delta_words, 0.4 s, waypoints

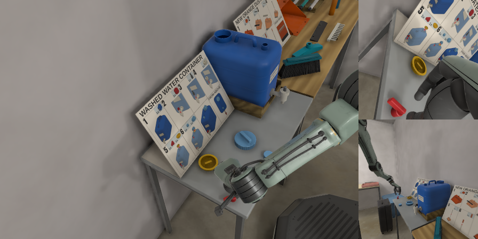R 89 861 509, 23 97 11, -43 0 90, 13, tips 20 34 148, 20 79 150, 8 52 90, -13 48 79. Camera 935, -7 71 70, 99 10 0

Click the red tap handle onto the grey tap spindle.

R right 1 down 26 tipaway 0 open 1t500500500i500499500m500500500r501500500
